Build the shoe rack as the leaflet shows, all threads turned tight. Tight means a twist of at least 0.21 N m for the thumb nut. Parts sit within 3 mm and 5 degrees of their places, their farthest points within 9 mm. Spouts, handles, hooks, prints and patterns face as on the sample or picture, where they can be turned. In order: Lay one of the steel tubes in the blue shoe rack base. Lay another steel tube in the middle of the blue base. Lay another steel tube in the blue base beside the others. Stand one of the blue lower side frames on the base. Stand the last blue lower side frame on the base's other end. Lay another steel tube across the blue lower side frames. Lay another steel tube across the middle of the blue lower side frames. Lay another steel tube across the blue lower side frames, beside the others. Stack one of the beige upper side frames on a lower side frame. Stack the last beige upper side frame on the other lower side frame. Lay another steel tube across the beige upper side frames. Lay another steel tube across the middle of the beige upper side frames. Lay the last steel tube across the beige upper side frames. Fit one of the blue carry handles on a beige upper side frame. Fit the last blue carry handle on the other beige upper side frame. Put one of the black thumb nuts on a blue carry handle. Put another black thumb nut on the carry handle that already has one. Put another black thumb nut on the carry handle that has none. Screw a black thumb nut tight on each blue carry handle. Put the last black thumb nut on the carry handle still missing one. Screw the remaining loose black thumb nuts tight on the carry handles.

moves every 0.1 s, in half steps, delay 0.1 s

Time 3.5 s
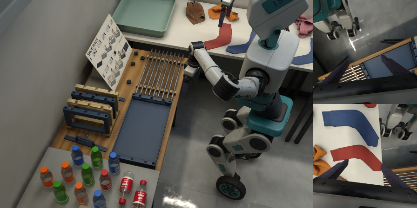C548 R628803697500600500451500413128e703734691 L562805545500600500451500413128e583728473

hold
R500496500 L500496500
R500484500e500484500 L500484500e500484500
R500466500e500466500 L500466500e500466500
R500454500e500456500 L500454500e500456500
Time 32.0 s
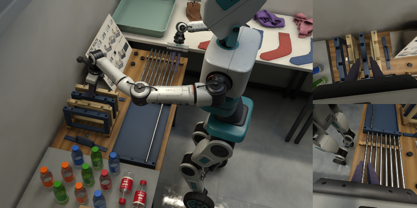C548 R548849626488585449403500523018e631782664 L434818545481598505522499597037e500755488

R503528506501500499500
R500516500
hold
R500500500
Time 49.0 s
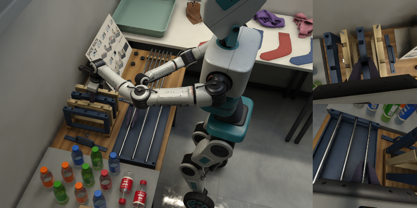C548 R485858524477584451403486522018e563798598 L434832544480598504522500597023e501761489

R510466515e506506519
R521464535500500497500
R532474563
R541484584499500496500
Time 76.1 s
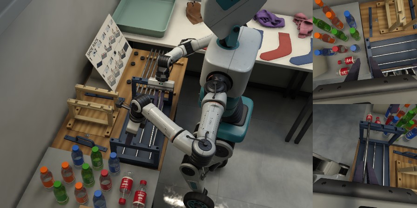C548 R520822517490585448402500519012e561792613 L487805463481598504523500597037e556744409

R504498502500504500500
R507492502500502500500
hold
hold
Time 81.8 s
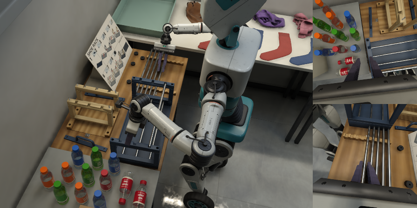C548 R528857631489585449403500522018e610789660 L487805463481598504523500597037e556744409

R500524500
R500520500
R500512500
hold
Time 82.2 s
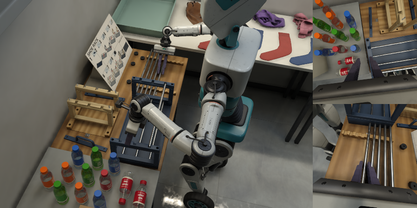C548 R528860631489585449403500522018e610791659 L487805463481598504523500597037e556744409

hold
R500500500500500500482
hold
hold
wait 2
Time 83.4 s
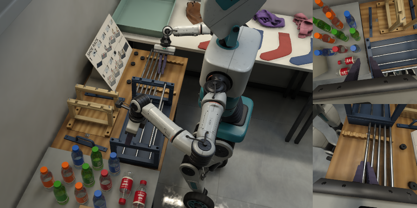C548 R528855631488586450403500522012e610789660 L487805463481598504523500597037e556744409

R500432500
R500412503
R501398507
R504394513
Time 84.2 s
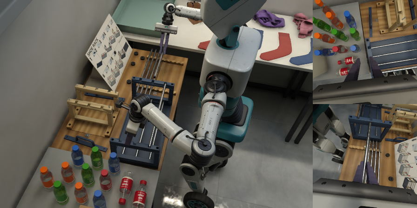C548 R528814630489586451402500522012e609776667 L487805463481598504523500597037e556744409

R480470411e457516485
R476492395
R476498392
R476500392500498500500
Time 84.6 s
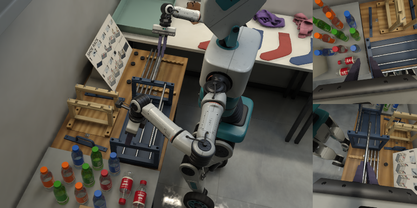C548 R524812610489586451402500522012e599780662 L487805463481598504523500597037e555744409

R476500392
R475500394
R478500394
R478500394
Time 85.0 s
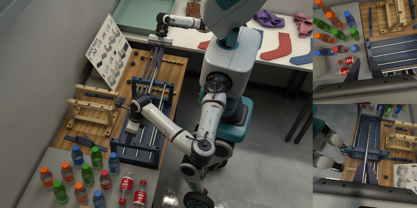C548 R519812587490587451402501521012e585783654 L487805463481598504523500597037e555744409

R476500392
R476500392500500500500
R476500395
R476500395501498501500e443506430
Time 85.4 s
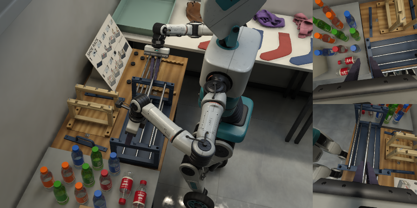C548 R513812563490587451402501521012e571784642 L487805463481598504523500597037e555744409

R478498394
R476500392
R475500394
R478500397
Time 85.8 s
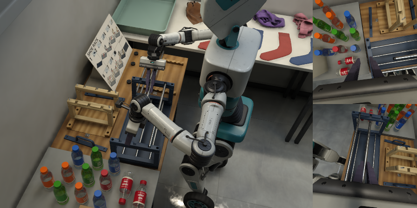C548 R508812540491587452402501520012e559783625 L487805463481598504523500597037e555744409

R480500403
R482506422
R486514445
R492522473500500500500
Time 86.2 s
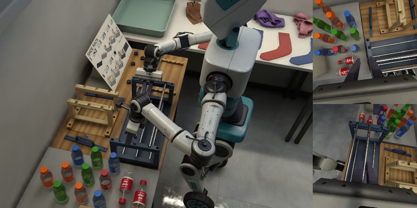C548 R504814522491587452402500520012e553781611 L487805463481598504523500597037e555744409

R498524491
R501516499
R501504501
hold
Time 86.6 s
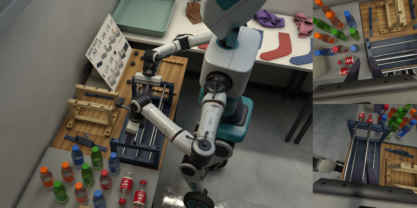C548 R504817521491587452402500520012e554782610 L487805463481598504523500597037e556744409

hold
R500508500
R500518500499498501500e509516498
R501520499
R500516497
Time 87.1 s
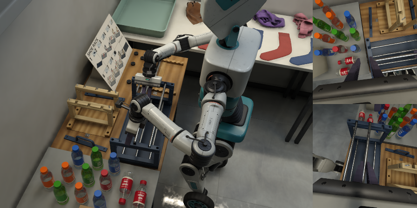C548 R504820521491587451402500519012e555785610 L487805463481598504523500597037e556744409

R500512497
R499510499499500501500
R499510499496500501500
R500512500496500501500
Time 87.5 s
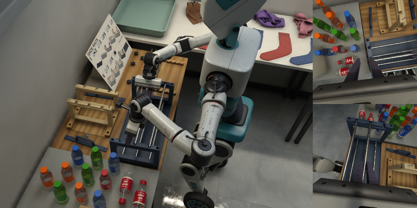C548 R504823520490586451402500519012e556786610 L487805463481598504523500597037e556744409

R500508500497500500500
hold
hold
R500502500500500500510
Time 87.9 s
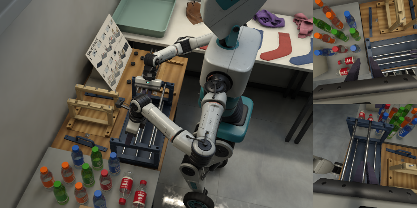C548 R504824520490585449402500519012e557787611 L487805463481598504523500597037e556744409

R500502500500500500506
hold
R500500500
R500490500 L495500507
R500476500 L485502519
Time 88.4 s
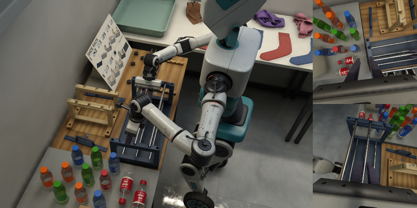C548 R504824520490585449402500519018e557787611 L487805463481598504523500597037e555744409

R501466513 L470504538
R506462537 L454506554
R510470566 L444508569
R513482587 L437508580500500500500
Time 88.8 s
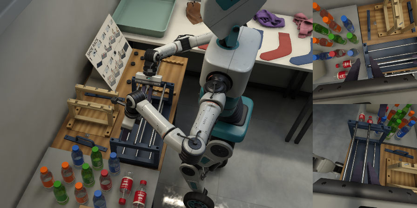C548 R505817526490585449402500519018e557785617 L479806472481598504523500597037e540747415

R516488599500500500500 L433508584
R517490603e539506570 L431508585
R515492601e542506565 L433508584
R515494601501502499500 L432508583
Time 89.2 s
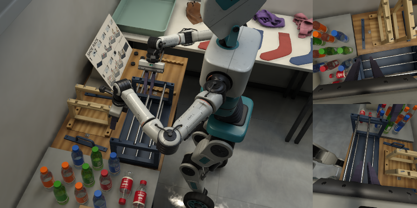C548 R508814547489585449402499520018e566786633 L465808491482598504523500597037e520752431

R515496601 L432508583e436504581
R517498603 L432508583
R515508601 L432508583
R516522599499500499500 L432510583
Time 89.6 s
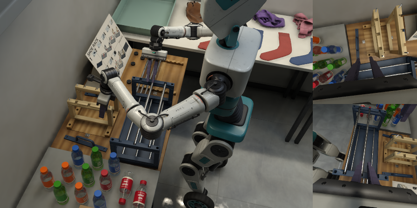C548 R512813570489585449402499521018e577785647 L450810509482598504523500597037e507753450

R514534594 L432508583
R513544590 L435506580
R513552587 L444512566
R515554589 L459524544
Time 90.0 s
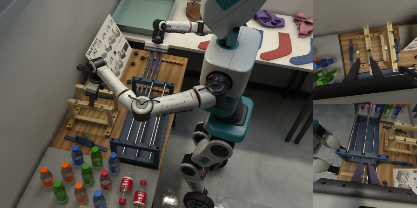C548 R515821591489585448402500521018e590786655 L436812527482598504523500597037e500753473

R515554589500502500500 L476528524
R513552587 L488528508
R513552587 L496522501
R512554589
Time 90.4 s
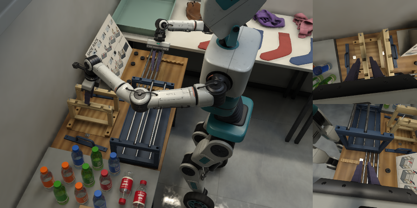C548 R518833610489585448402500521018e600786659 L432818532481598504523500597037e500755478

R512552586
R512550583
R512548567503502500500 L499500499
R507546544
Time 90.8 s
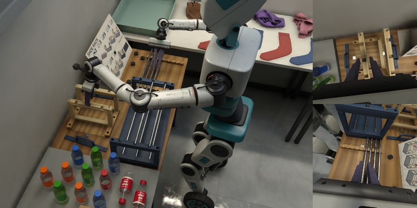C548 R521844628489585448402500522018e604786661 L432818532481598504523500597037e500755478

R503540521
R500532506
R500522500
hold
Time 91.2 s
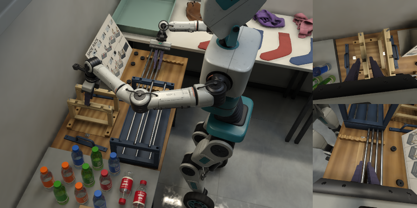C548 R521852633488585449402500522018e604787659 L432818532481598504523500597037e500755478

hold
hold
hold
L499510499
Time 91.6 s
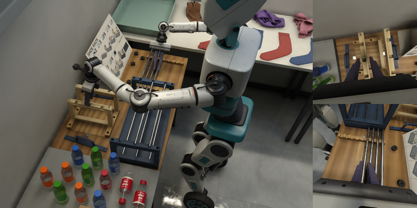C548 R521853633488585449402500522018e604787659 L432818531481598504523500597037e500755478

R500502500 L497522497
R500510500 L499532499
R501518499499500499500 L500534500
R501522499 L500536500
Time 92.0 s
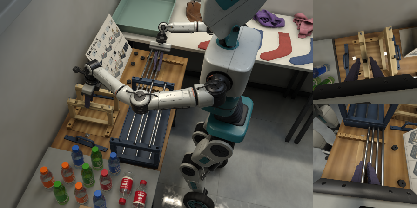C548 R522855633489585449403500522018e604788659 L431825531481598504523500597037e500758478

R500522497 L500536500
R500522500 L500534500
R500522500 L500526500
R500514500 L500514500
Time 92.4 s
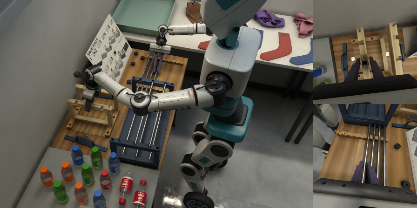C548 R522860632489585449402500522018e603790658 L431831531481598504523500597037e501761479

L500504500
hold
R500500500500500500482 L500500500499500501463
hold
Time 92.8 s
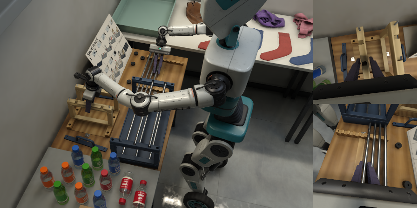C548 R522860632489585449402500522017e603790658 L431832531480598504523501597037e501761479

L500500500500500500500
hold
hold
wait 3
R500482500e504502502
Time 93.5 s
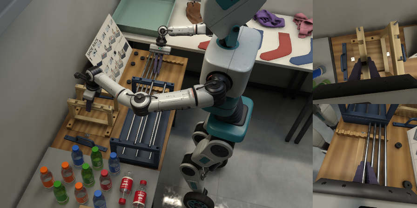C548 R522860632489585449402500522012e603790658 L431832531481598504523500597024e501761479

R500464500
R500446500
R499430501
R496414501
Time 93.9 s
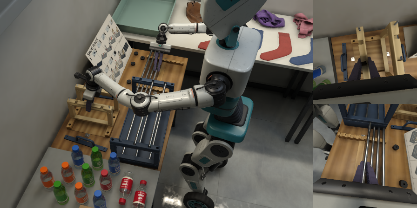C548 R522851632488585449403500522012e604787660 L431832531481598504523500597023e501761479

R490400504
R477394507
R465396509
R460400503
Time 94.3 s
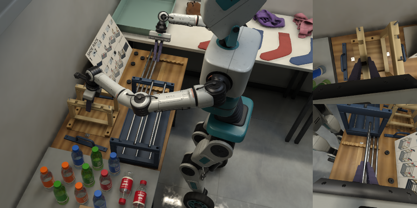C548 R518830634488585449403500522012e599780663 L431832531481598504523500597023e501761479

R458406489501498499500
R458422459
R460444428
R467472406501500501500
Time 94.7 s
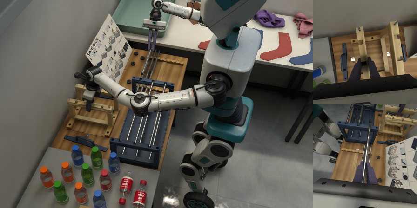C548 R509811628490586450402501521012e587774660 L431832531481598504523500597023e501761479

R475492397
R479502393
R478504394
R476504392500498500500
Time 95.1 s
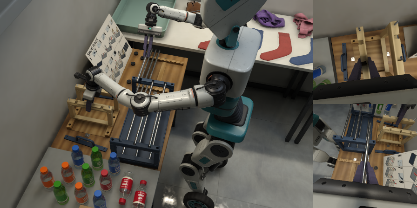C548 R503809605489586450402500522012e579776654 L431832531481598504523500597023e501761479

R476502392e453514453
R478502391
R479504393
R478502394
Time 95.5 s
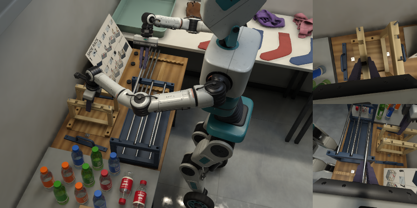C548 R498810582490586451402501521012e568778643 L431832531481598504523500597023e501761479

R478502394
R478502394
R479502393500498500500
R478504394
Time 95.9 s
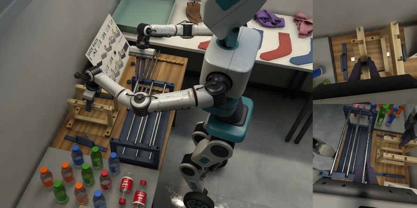C548 R494811558490586451402501520012e558777629 L431832531481598504523500597023e501761479

R478504394501500501500e463494420
R478502394
R480502400
R483508421
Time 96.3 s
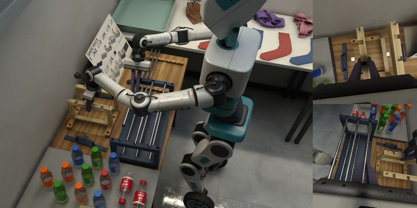C548 R489811535491587451402501520012e550774611 L431832531481598504522500597023e501761479

R489516446
R494522473
R498524491
R499516501500498500500
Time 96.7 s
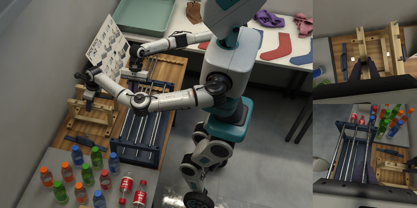C548 R487815524490587451402500520012e549774605 L431832531481598504523500597023e501761479

hold
R500500500500500500500
hold
R500502500
R501510499
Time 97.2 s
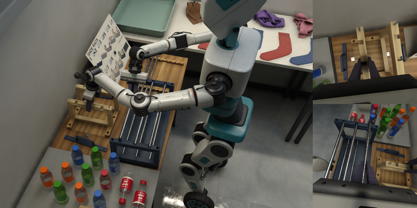C548 R487817524490587451402500519012e549775604 L431832531481598504523500597023e501761479

R501520499
R501522499
R499518499
R499514499
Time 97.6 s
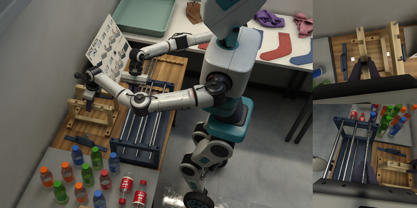C548 R487821524490587451402500519012e550777604 L431832531481598504523500597023e501761479

R500512497499500501500
R500512497496500501500
R499512499496500501500
hold
